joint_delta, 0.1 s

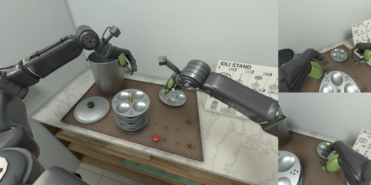R joints 82 14 -76 96 -131 79 -92, 532 77 1072, 1 35 -94, 100 -4 0, 19, tips 15 29 124, 23 64 125, 7 64 125, -10 40 66, -21 39 60. L joints 81 68 -62 106 89 -63 47, 515 248 1145, 0 -49 -87, -100 0 0, 12, tips 15 -34 124, 24 -60 125, 6 -60 125, -10 -40 66, -22 -39 59. Torso joints 466. Base. Camera 100 33 1440, 67 29 -68, 40 -92 0

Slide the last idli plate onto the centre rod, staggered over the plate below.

R503489498495498504503501t500500500i500501500m500500499r500500500l500500500 L495510502498509505489501t500500500i500500500m500500500r500500499l500500500 B507455499
